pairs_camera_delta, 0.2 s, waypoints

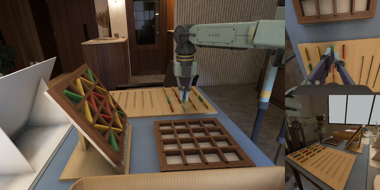R 173 3 714, 5 92 38, -100 3 8, 6. Base. Camera 354, -5 -92 -38

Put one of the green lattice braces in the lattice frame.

position x=-21 y=+22 z=-77 rotation rx=+0.2 ry=+5.2 rz=+2.1 grip=-6 | base forward=+1 left=+0 turn_left=+0.0
